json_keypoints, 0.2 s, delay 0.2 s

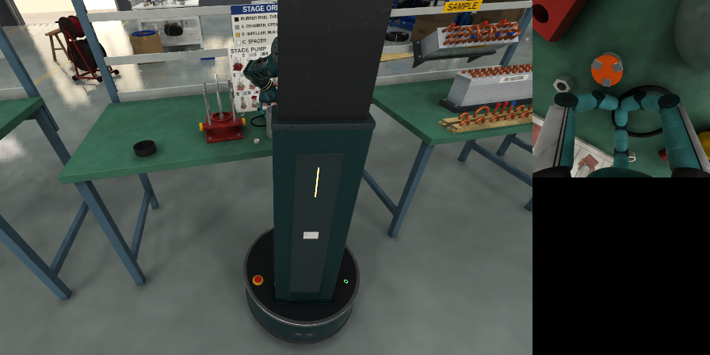R 419 141 781, 0 0 -100, -52 86 0, 4, tips 0 -14 136, 8 4 137, -7 4 137. Base. Camera -720 102 1328, 79 5 -62, 3 -100 -3
{"arm": {"points": [419.2, 141.4, 901.3, 425.2, 130.9, 781.3, 412.8, 151.4, 781.3], "thumb": [0.0, -13.9, 135.9], "index": [7.6, 4.4, 136.9], "middle": [-7.0, 4.1, 136.8]}, "base": [0.0, 0.0, 0.000]}

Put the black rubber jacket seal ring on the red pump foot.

{"arm": {"points": [418.9, 141.3, 920.8, 424.0, 132.6, 800.8, 413.7, 149.7, 800.8], "thumb": [0.0, -10.9, 134.3], "index": [2.5, 1.3, 133.1], "middle": [-2.2, 1.2, 133.1]}, "base": [0.1, 0.0, 0.000]}
